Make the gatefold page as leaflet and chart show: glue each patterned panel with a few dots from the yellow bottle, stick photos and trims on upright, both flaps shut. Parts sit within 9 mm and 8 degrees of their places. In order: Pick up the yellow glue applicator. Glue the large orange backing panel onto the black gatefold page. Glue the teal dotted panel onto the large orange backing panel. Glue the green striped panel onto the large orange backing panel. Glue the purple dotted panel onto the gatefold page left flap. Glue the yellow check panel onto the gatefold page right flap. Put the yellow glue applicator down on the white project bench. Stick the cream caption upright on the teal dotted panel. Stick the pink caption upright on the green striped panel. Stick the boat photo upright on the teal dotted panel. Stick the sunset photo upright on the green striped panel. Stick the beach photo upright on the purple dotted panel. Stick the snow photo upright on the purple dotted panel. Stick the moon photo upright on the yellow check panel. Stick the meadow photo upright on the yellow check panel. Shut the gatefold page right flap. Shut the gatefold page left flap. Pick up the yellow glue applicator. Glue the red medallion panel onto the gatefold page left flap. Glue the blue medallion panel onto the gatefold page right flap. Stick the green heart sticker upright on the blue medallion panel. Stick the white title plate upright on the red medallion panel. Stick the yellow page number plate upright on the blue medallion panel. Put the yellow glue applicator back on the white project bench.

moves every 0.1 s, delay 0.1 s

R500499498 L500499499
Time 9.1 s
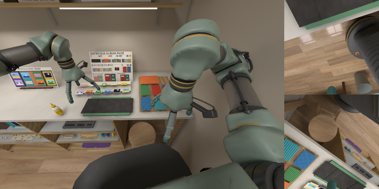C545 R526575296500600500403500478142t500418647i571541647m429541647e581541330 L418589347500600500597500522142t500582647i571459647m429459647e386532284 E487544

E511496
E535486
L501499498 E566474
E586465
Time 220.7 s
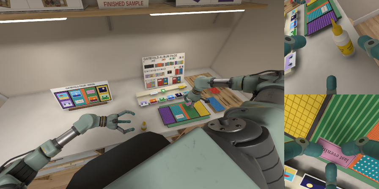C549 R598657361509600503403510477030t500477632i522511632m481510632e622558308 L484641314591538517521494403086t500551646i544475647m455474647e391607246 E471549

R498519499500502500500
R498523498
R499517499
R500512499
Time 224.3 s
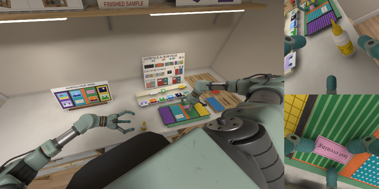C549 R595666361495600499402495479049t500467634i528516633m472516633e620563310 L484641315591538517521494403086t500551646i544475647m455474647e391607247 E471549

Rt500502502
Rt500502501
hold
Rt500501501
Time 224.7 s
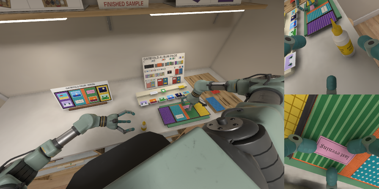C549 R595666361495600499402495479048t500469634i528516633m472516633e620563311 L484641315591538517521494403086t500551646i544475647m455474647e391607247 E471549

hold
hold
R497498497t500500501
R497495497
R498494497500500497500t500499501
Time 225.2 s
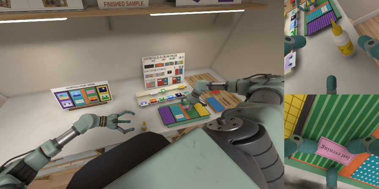C549 R595666360495600499402495479047t500469635i528516633m472516633e620563310 L484641315591538517521493403086t500551646i544475647m455474647e391607246 E471549

R499494497502499493500t500499500
R499496496503498489500t500499498
R499499496503498489500
R499502497502499492500
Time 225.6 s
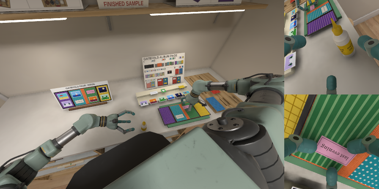C549 R595665359506600501403506477048t500468633i528516633m472516633e620563310 L484641314591538517521494403086t500551646i544475647m455474647e391607246 E471549

R499505498
hold
R500501499
hold
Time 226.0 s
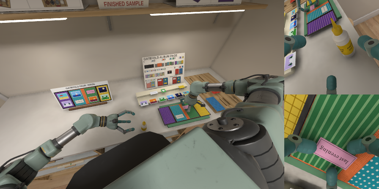C549 R595667359509600502403509477048t500468633i527516632m473516632e620564311 L484641315591538517521494403086t500551646i544475647m455474647e391607246 E471549

hold
Rt500507500i493496500m507496500
Rt500511500i490494500m510494500
Ri490494500m510494500
Ri496497500m504497500
Rt500503500i500501500m500501500
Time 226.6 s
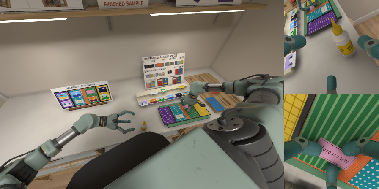C549 R595667359509600502403509477031t500478633i521512633m479511633e620564311 L484641315591538517521494403086t500551646i544475647m455474647e391607246 E471549

Rt500497500i498500499m502500499
Rt500498499i496499498m504499498
hold
hold
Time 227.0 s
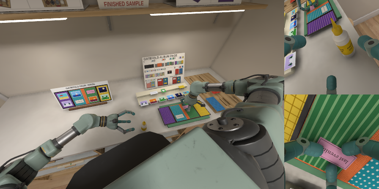C549 R595667359509600502403509477031t500477632i521512633m479512633e620564311 L484641315591538517521494403086t500551646i544475647m455474647e391607246 E471549

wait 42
R501496499
R501494499
R500493499
R499494499
hold
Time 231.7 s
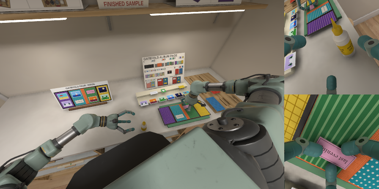C549 R595665359509600502403509477031t500477632i521511633m479511633e620563311 L484641314591538517521493403086t500551646i544475647m455474647e391607246 E471549

R499497498
hold
hold
hold
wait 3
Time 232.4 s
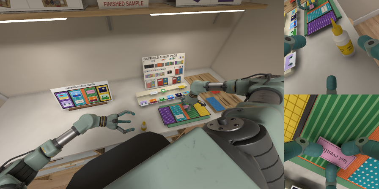C549 R595665359509600502403509477031t500477632i521511633m479511633e620563310 L484641314591538517521494403086t500551646i544475647m455474647e391607246 E471549

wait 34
R505498502
R510498504
R510501503
R505505501500500502500
R501506499498500509500
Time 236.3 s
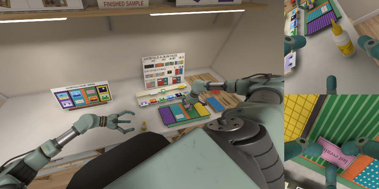C549 R598665360509600502403509477031t500477632i521511633m479511633e620563310 L484641314591538517521494403086t500551646i544475647m455474647e391607246 E471549

R500504499496500515500
R501502499497500513500
R500502499
hold
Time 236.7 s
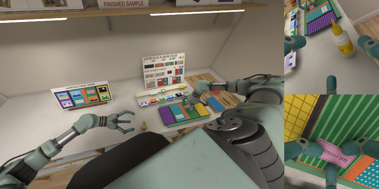C549 R598667361495600498403494477031t500478630i521512633m479512633e620563310 L484641315591538517521494403086t500551646i544475647m455474647e391607246 E471549

hold
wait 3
R497502498t500498502i497499499m503499499
R496501498t500495502i501501499m499501499
R494501497t500491502i505504499m495504499
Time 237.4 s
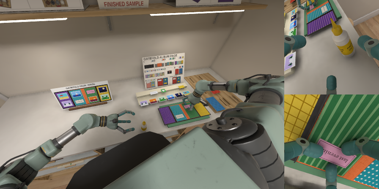C549 R598667361495600499403494477031t500478630i522511633m479511633e620563310 L484641315591538517521494403086t500551646i544475647m455474647e391607247 E471549

R493500497t500491503i506505500m494505500
R493499497t500491503m494504500
R495499498t500492503
Rt500493503
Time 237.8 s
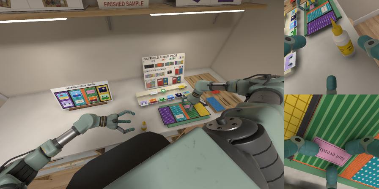C549 R596667360494600498403494477045t500470631i527516633m473516632e620563310 L484641315591538517521494403086t500551646i544475647m455474647e391607247 E471549

R498500498t500494503
hold
hold
Rt500496503
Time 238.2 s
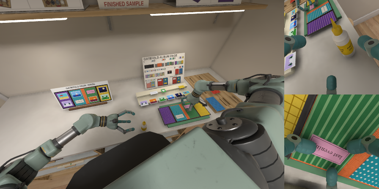C549 R595666360494600499403494477048t500467632i527516633m472516632e620563310 L484641315591538517521494403086t500551646i544475647m455474647e391607247 E471549

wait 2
R500496498t500497503
R499492498500500501500
R494489497499500503500
R487489496499500505500t500501500
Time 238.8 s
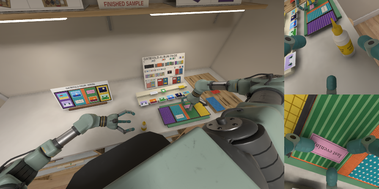C549 R594664360492600498403492477050t500465635i527516633m472516632e621562309 L484641314591538517521493403086t500551646i544475647m455474647e391607246 E471549

R482492494t500503498
R482497494
R487501495
R494504497
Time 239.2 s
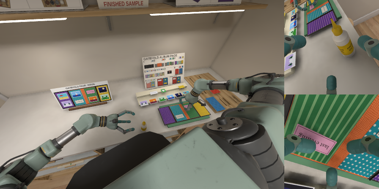C549 R589664358490599497403489477048t500467633i527516633m472516632e621562310 L484641315591538517521494403086t500551646i544475647m455474647e391607246 E471549

R499506499
R500507499
R500505498
R499501498
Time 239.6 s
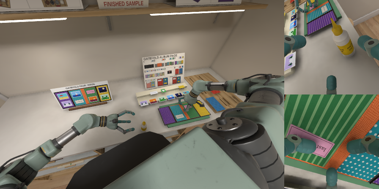C549 R589666358490599497403489477048t500468632i527516633m472516632e620563310 L484641314591538517521493403086t500551646i544475647m455474647e391607246 E471549

R499495498
R499488498
R499478499
R500471499
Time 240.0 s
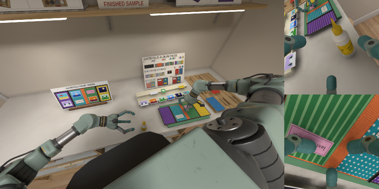C549 R588663358490599497403489477048t500468633i527516633m472516632e621561309 L484641314591538517521493403086t500551646i544475647m455474647e391607246 E471549

R500468499
R500471498
R499480498
hold
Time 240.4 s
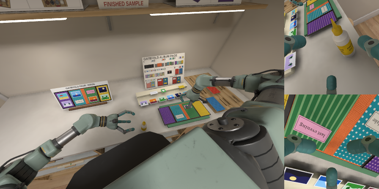C549 R589653358490599498403490477048t500468633i527516633m472516632e623556307 L484641315591538517521494403086t500551646i544475647m455474647e391607246 E471549

hold
hold
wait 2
Rt500498502i502501502m498501502
Rt500491508i511506509m489506510
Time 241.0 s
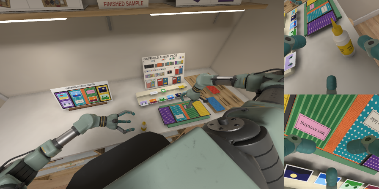C549 R588653358490599497403489477049t500467633i528516633m472516633e623556307 L484641314591538517521494403086t500551646i544475647m455474647e391607246 E471549

Rt500474514i527515515m474515515
Rt500462512i535520512m465520512
Rt500466506i532518505m469518505
Rt500478500i520512499
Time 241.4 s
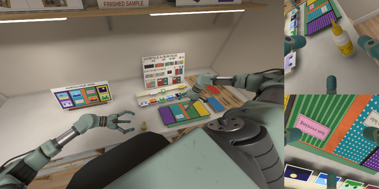C549 R588653358490599497403489477133t500427648i566538648m434538648e623556307 L484641314591538517521494403086t500551646i544475647m455474647e391607246 E471549

Rt500487498m491505498
Rt500493499i503502499m497502499
hold
hold
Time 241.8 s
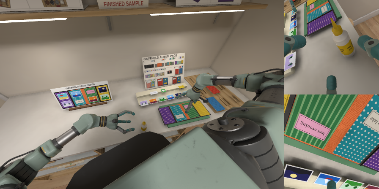C549 R588653358490599497403489477142t500418646i571541647m429541646e623556307 L484641314591538517521494403086t500551646i544475647m455474647e391607246 E471549

R500496499t500513500i493496500m508495500
R500493499i490494500m511494500
R499490500t500511500i490494500m510494500
R498489501500500501500t500507500i491495500m509494500
